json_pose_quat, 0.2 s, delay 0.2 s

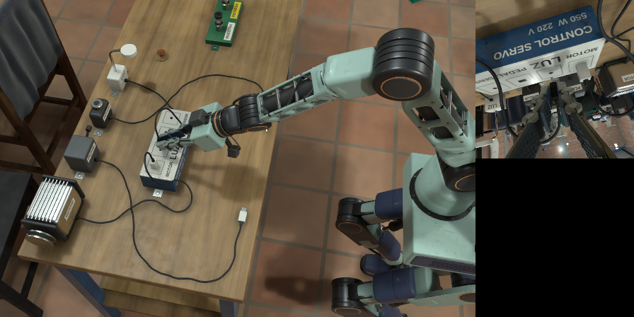R 711 -21 108, 80 -2 -60, 3 100 1, 12. Base. Camera 412 605 1107, 10 -52 -85, -99 -17 -1
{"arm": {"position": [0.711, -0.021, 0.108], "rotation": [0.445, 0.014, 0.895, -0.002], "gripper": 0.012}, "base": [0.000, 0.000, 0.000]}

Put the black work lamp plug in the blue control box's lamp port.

{"arm": {"position": [0.712, -0.021, 0.106], "rotation": [0.448, 0.015, 0.894, -0.002], "gripper": 0.000}}
